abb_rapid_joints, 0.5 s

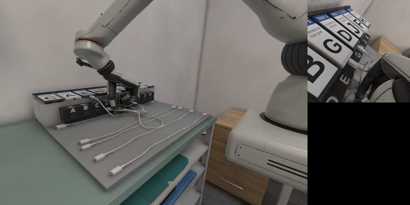R joints -27 43 86 -63 88 108, 631 130 41, 0 -6 -100, 2 -100 6, 0, tips 25 53 155, 27 74 158, 9 62 105, -14 57 94, -31 56 85. Torso joints 507. Base. Camera 123 526 254, 62 -74 -27, -76 -65 5
MoveAbsJ [-26.8,43.4,86.4,-63.1,88.3,107.7], vmax, fine, tool0;
g_MoveTo 0.0;
Set_thumb [24.7,53.2,155.0];
Set_index [26.8,74.4,157.6];
Set_middle [9.2,61.8,105.2];
Set_ring [-14.5,56.9,94.2];
Set_little [-30.7,55.8,85.0];
Set_torso [507.5];
Set_base [0.0,0.0,0.0];

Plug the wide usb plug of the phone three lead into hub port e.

MoveAbsJ [-26.8,43.5,86.2,-63.2,88.4,107.5], vmax, fine, tool0;
Set_thumb [24.7,59.6,153.0];
Set_index [27.2,70.5,155.2];
Set_middle [9.4,61.9,100.4];
Set_ring [-14.4,57.5,89.4];
Set_little [-29.5,56.0,80.6];
Set_base [0.1,0.0,0.0];
